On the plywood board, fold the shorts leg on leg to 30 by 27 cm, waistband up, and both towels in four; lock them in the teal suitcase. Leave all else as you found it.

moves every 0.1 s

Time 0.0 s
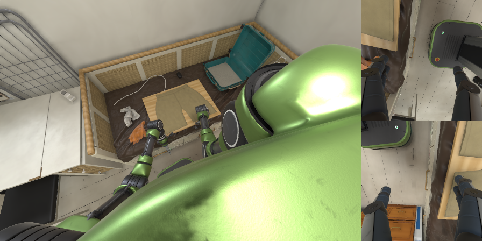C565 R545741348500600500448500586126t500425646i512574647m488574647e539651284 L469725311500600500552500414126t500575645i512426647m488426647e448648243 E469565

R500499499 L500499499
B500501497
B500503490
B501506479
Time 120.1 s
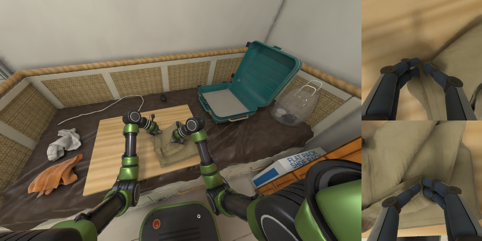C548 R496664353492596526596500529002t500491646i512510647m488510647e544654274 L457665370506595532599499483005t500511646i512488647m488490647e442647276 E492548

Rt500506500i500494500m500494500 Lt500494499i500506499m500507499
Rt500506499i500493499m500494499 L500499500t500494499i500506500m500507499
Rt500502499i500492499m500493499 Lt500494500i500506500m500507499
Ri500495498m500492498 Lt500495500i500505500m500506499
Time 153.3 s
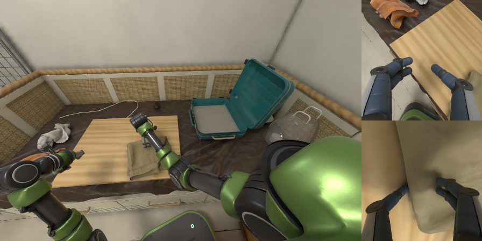C544 R438672373504599484524484404056t500463646i512536647m488536646e498640306 L369633316457582537565499576038t500528645i512473647m488473646e417656244 E476544

R501502499
R501502498t500505500i500495500
R501502497t500505500i500495500m500495500
Rt500505500i500495500m500495500
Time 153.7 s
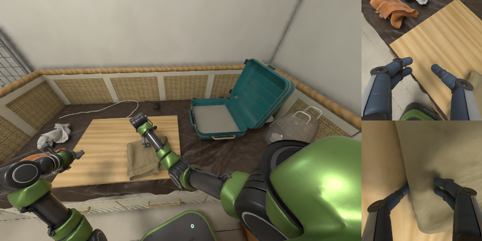C544 R438673373504599484524483404047t500467646i512532647m488532646e498640306 L369633316457582537565499576038t500528645i512473647m488473646e417656243 E476544

R501502497t500505500i500495500m500495500
Rt500505500i500495500m500495500
R502502497t500505500i500495500m500495500
Rt500505500i500494500m500495500
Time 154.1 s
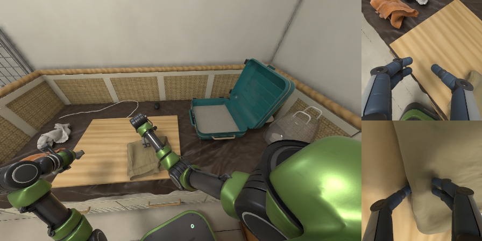C544 R438673372504599484524483404038t500473646i512528647m488527647e498640306 L369633316457582537565499576038t500528645i512473647m488473646e417656243 E476544

R502502497t500505500i500494500m500495500
Rt500505500i500494500m500495500
R501502498t500505500i500494500m500495500
R501502498t500505500i500493499m500495500
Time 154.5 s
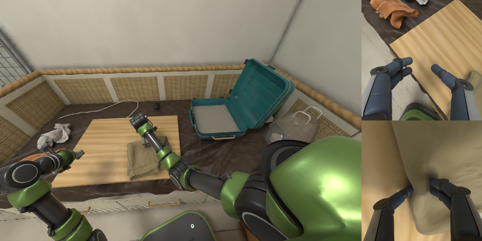C544 R438673372504599483524483404029t500477646i512524647m488523647e499640305 L369633316457582537565499576038t500528645i512473647m488473646e417656243 E476544

R501503497t500506500i500493499m500494500
Rt500506500m500494500
R501502497t500506499i500494499m500494499
Ri500494499m500493499
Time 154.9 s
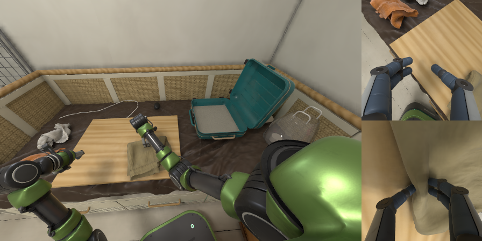C544 R438673371504598483524483404022t500481646i512520647m488520647e499640305 L369633316457582537565499576038t500528645i512473647m488473646e417656243 E476544

R501502497t500502499
Ri500494499
R502503497m500494499
Ri500494500m500494500
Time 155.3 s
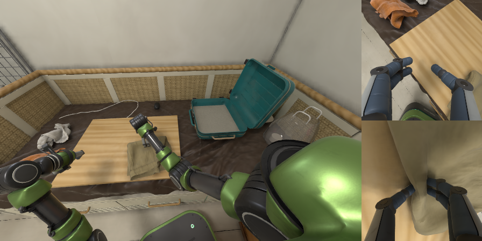C544 R439673371504598483524483404021t500479646i512518647m488517647e499641305 L369633316457582537565499576038t500528645i512473647m488473646e417656243 E476544

R502503497t500503499i500499500
Rt500508497i500495498m500495498
R501503498t500520492i500486495m500486494
Rt500529486i500479491m500479490
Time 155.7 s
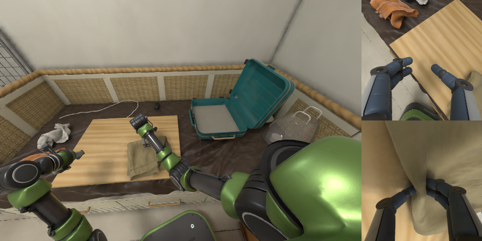C544 R439673370504598483524483404010t500486644i512514646m488513646e499641305 L369633316457582537565499576038t500528645i512473647m488473646e417656243 E476544

R501502498t500529485i500478490m500478490
Rt500521488
Rt500520489
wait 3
R501503499
hold
hold
R501502499
hold
hold
R501494499501500500500
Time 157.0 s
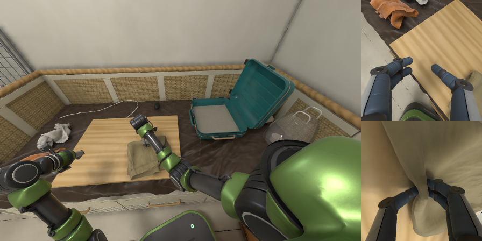C544 R439673370504598483524483404004t500490642i512512645m488511645e499641304 L369633316457582537565499576038t500528645i512473647m488473646e417656243 E476544

R501489497502500500500
R501482496503500501500
R501477495504500501500i500482492
R502473495504501501500
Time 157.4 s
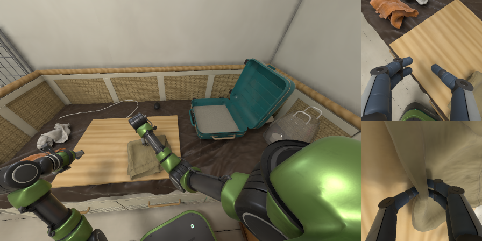C544 R439667369504599486524486404004t500490642i512511645m488511645e499641304 L369633316457582537565500576038t500528645i512473647m488473646e417656243 E476544

R502470494505501501500
R503468494505501501500
R503466493505501501500
R503465493505500501500
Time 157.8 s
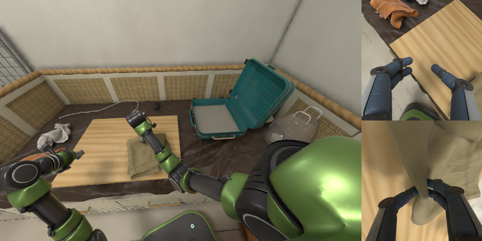C544 R440659367502600491523491403004t500490642i512511645m488511645e498641303 L369633316457582537565499576038t500528645i512473647m488473646e417656243 E476544

R503463492506500501500
R503462490507501502500
R503460489508502502500
R504459487508503502500
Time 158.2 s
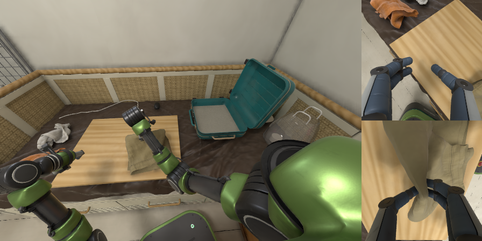C544 R440647365501600498522498402004t500490642i512511644m488511645e497641302 L369633316457582537565499576038t500528645i512473647m488473646e417656243 E476544

R505458485509503502500
R505458483509503502500
R506459483510503501500
R506459484510503501500
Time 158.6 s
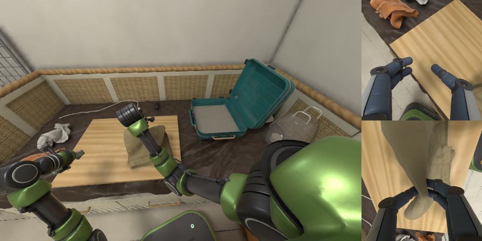C544 R441634360498600508519509402004t500490642i512511644m488511645e494640300 L369633316457582537565499576038t500528645i512473647m488473646e417656243 E476544

R506460486510503501500
R507461490509504502500
R508463494509505502500
R510465498508506501500
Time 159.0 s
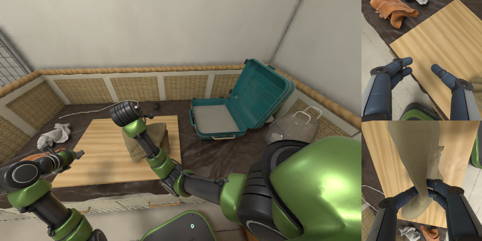C544 R444621357497598520513520403004t500490642i512511644m488511645e491639298 L369633316457582537565499576038t500528645i512473647m488473646e417656243 E476544

R512467502507508500500
R515469506506509500500
R517471509505510500500
R519473511505509500500
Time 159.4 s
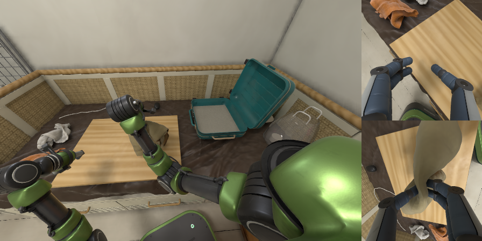C544 R448611359499596527504527404004t500490642i512511644m488511645e487635300 L369633316457582537565499576038t500528645i512473647m488473646e417656243 E476544

R520475512505509500500
R520477513505508500500
R519479513505507500500
R518481514504507500500
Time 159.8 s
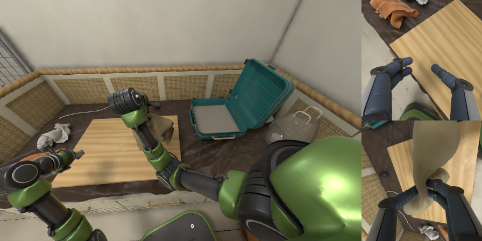C544 R454604363502595532496532405004t500490642i512511644m488511645e486632303 L369633316457582537565499576038t500528645i512473647m488473646e417656243 E476544

R517484513504506500500
R512489509
R507493504
hold
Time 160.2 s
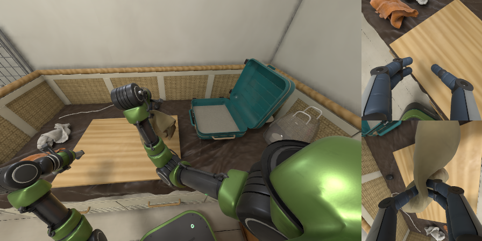C544 R457601366503594534492534406003t500490642i512511644m488511645e486630306 L369633316457582537565499576038t500528645i512473647m488473646e417656243 E476544

hold
hold
hold
hold
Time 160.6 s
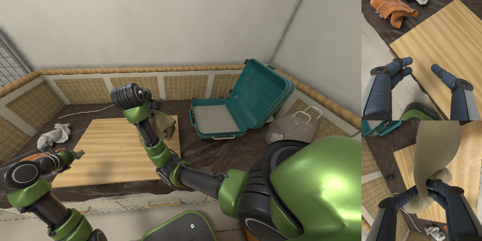C544 R458601366503594534492534406004t500490642i512511644m488511645e486630306 L369633316457582537565499576038t500528645i512473647m488473646e417656243 E476544

hold
hold
hold
hold
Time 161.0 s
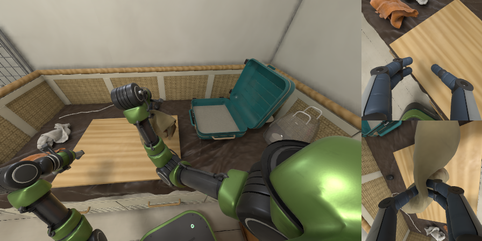C544 R458601366503594534492534406003t500490642i512511644m488511645e486630306 L369633316457582537565499576038t500528645i512473647m488473646e417656243 E476544

hold
hold
hold
hold
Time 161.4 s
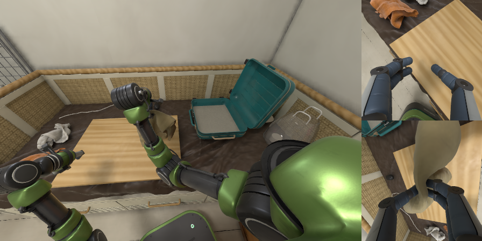C544 R458601366503594534492534406004t500490642i512511644m488511645e486630306 L369633316457582537565499576038t500528645i512473647m488473646e417656243 E476544

hold
hold
hold
hold
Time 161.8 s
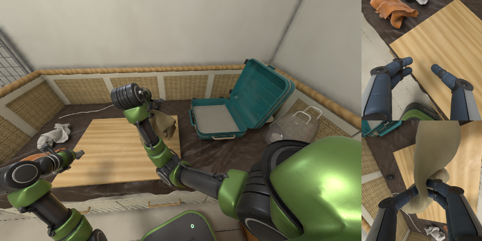C544 R458601366503594534492534406003t500490642i512511644m488511645e486630306 L369633316457582537565499576038t500528645i512473647m488473646e417656243 E476544

hold
hold
hold
hold
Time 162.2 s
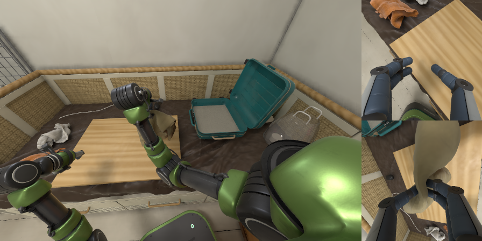C544 R458601366503594534492534406004t500490642i512511644m488511645e486630306 L369633316457582537565499576038t500528645i512473647m488473646e417656243 E476544

hold
hold
hold
hold
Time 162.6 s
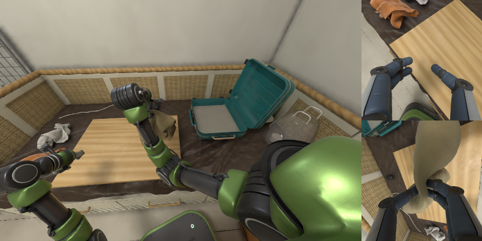C544 R458601366503594534492534406004t500490642i512511644m488511645e486630306 L369633316457582537565499576038t500528645i512473647m488473646e417656243 E476544

hold
hold
hold
hold
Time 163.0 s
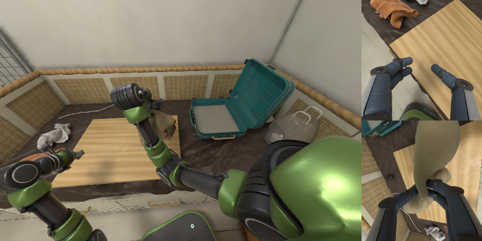C544 R458601366503594534492534406004t500490642i512511644m488511645e486630306 L369633316457582537565499576038t500528645i512473647m488473646e417656243 E476544

hold
hold
hold
hold
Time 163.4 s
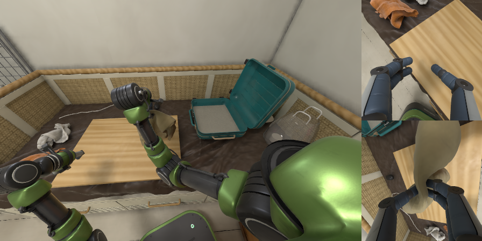C544 R458601366503594534492534406004t500490642i512511644m488511645e486630306 L369633316457582537565499576038t500528645i512473647m488473646e417656243 E476544

hold
hold
hold
hold
hold
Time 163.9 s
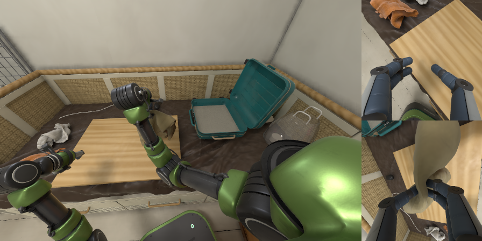C544 R458601366503594534492534406004t500490642i512511644m488511645e486630306 L369633316457582537565499576038t500528645i512473647m488473646e417656243 E476544

hold
hold
hold
hold
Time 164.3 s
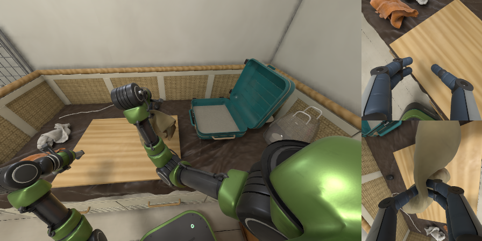C544 R458601366503594534492534406004t500490642i512511644m488511645e486630306 L369633316457582537565499576038t500528645i512473647m488473646e417656243 E476544

hold
hold
hold
hold
hold
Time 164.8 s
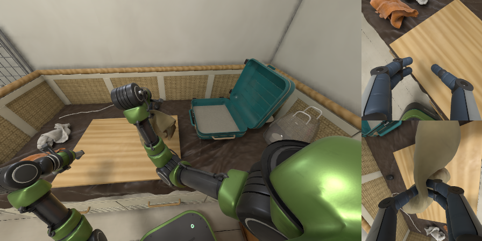C544 R458601366503594534492534406004t500490642i512511644m488511645e486630306 L369633316457582537565499576038t500528645i512473647m488473646e417656243 E476544

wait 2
R502498500500501500500
R507494504501503500500
R513490508501506500500
R519486512502509500500
R523484514502510500500
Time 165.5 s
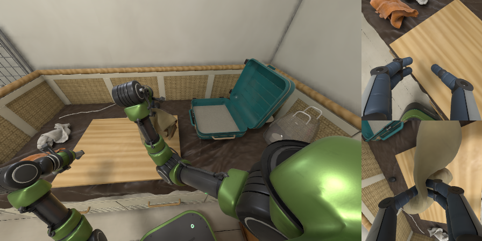C544 R460599368505594534488535407004t500490642i512511644m488511645e486629308 L369633316457582537565499576038t500528645i512473647m488473646e417656243 E476544

R526482516502512499500
R527480518502512499500
R529480519502514499500
R530480520503514499500
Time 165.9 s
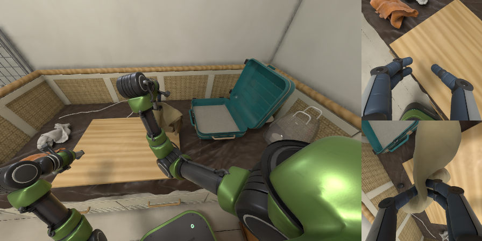C544 R469593374511593535475537410003t500490642i512511644m488511645e486625313 L369633316457582537565499576038t500528645i512473647m488473646e417656243 E476544

R533481521503515499500
R534481522503515499500
R536483524503516499500
R538485525503517499500
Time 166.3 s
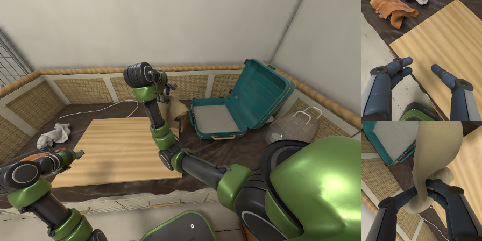C544 R478588380516592535463539416003t500490642i512511644m488511645e488621319 L369633316457582537565499576038t500528645i512473647m488473646e417656243 E476544

R539489526504517500500
R541491527504518501500
R542494528505517504500
R544496529505517507500
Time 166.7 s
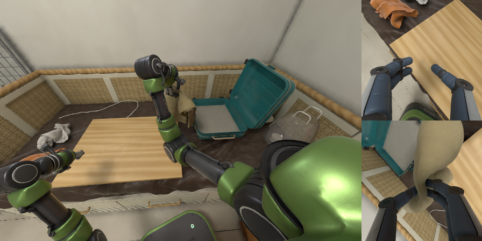C544 R492585390523591535446542427003t500490642i512511644m488511645e493618326 L369633316457582537565499576038t500528645i512473647m488473646e417656243 E476544

R545497529506517509500
R546497530507517510500
R547497531507517510500
R548498531507517510500
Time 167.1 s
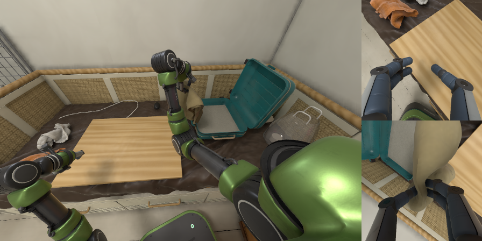C544 R504584399521591536431540440003t500490642i512511644m488511645e502616333 L369633316457582537565500576038t500528645i512473647m488473646e417656243 E476544

R548498531507517511500
R548498531507517511500
R547498531507517511500
R546498530507517510500
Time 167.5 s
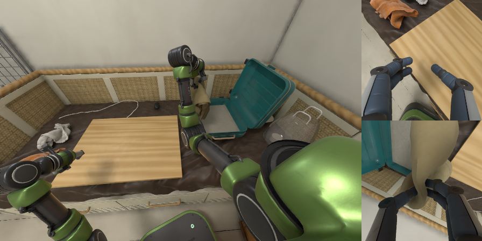C544 R521584411517590540415534459003t500491642i512510644m488511645e513613339 L369633316457582537565500576038t500528645i512473647m488473646e417656243 E476544

R545498529507517510500
R544498528506517510500
R543498526506515510500
R543499525505514509500
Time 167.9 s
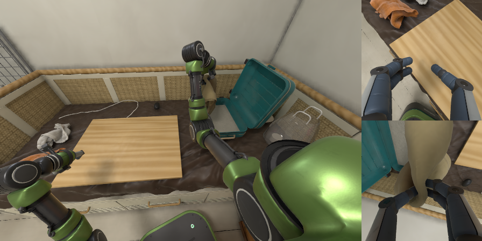C544 R533584419515590542407527475003t500491642i512510644m488511645e522609344 L369633316457582537565500576038t500528645i512473647m488473646e417656243 E476544

R543503525503511509500
R544508525501509508500
R542514524500506508500
R537518520499505508500
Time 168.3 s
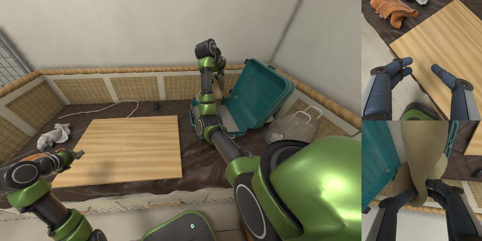C544 R547586428511590543402518488003t500491642i512510644m488511645e532605348 L369633316457582537565500576038t500528645i512473647m488473646e417656243 E476544

R527520514499504507500
R517522508499504506500
R507524503498502505500m500481491
R500526501498501504500
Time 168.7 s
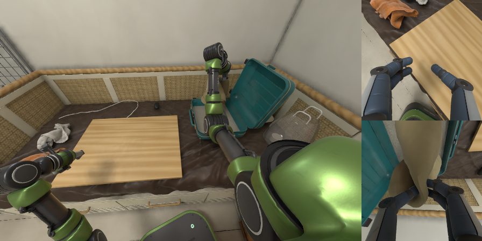C544 R556594433506591541401509493003t500491642i512510644m488511645e538606348 L369633316457582537565500576038t500528645i512473647m488473646e417656243 E476544

R495527499497500504500
R492526498498500503500
R493519498
hold
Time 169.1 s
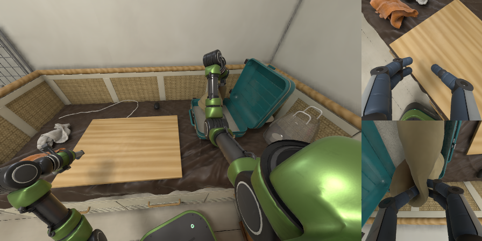C544 R554603433502592538400505492003t500491642i512510644m488511645e538610346 L369633316457582537565500576038t500528645i512473647m488473646e417656243 E476544

R498502499500500501500
hold
hold
hold
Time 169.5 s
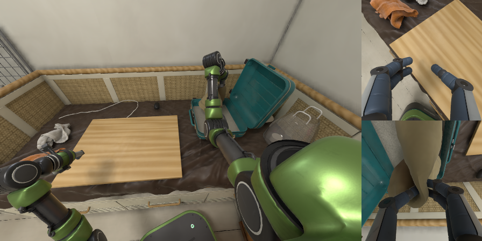C544 R554604433501593538400505492003t500491642i512510644m488511645e538611346 L369633316457582537565500576038t500528645i512473647m488473646e417655243 E476544

R500498498
hold
hold
hold
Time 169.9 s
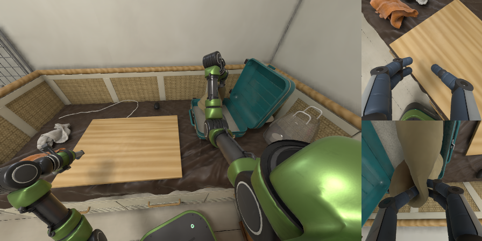C544 R554604433501593538400505492003t500491642i512510644m488511645e538611346 L369633316457582537565500576038t500528645i512473647m488473646e417655243 E476544

hold
hold
hold
hold
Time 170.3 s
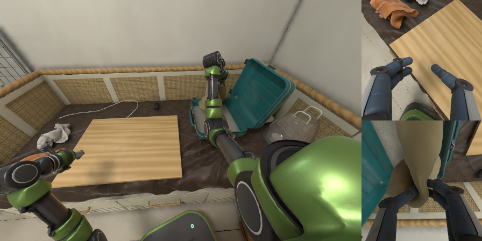C544 R554604433501593538400505492003t500491642i512510644m488511645e538611346 L369633316457582537565500576038t500528645i512473647m488473646e417655243 E476544

hold
hold
hold
hold
